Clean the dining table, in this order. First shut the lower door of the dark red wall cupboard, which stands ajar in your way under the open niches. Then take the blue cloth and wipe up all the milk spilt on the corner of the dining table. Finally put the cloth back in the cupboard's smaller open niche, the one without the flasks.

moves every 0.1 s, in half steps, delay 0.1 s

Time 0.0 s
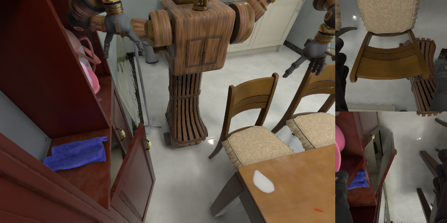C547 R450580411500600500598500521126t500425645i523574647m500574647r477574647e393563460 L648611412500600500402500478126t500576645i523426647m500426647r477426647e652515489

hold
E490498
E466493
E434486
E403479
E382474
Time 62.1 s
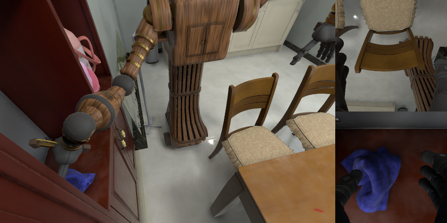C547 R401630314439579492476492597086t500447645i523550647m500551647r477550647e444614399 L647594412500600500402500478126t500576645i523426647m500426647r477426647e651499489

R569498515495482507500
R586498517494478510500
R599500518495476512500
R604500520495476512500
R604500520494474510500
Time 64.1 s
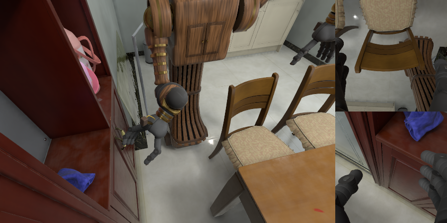C547 R467629326439559447429489570086t500447645i523550647m500551647r477550647e487647423 L648594412500600500402500478126t500576645i523426647m500426647r477426647e652499489

hold
hold
hold
hold
hold
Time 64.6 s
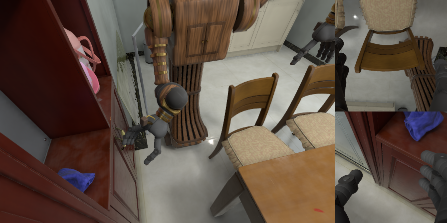C547 R467629326439559447429489570086t500447645i523550647m500551647r477550647e487647423 L648594412500600500402500478126t500576645i523426647m500426647r477426647e652499489

hold
hold
hold
hold
hold
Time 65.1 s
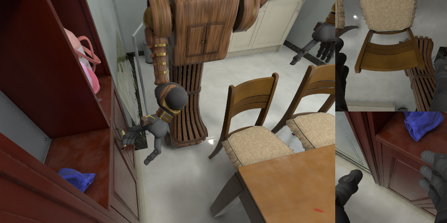C547 R467629326439559447429489570086t500447645i523550647m500551647r477550647e487647423 L647594412500600500402500478126t500576645i523426647m500426647r477426647e652499489

done
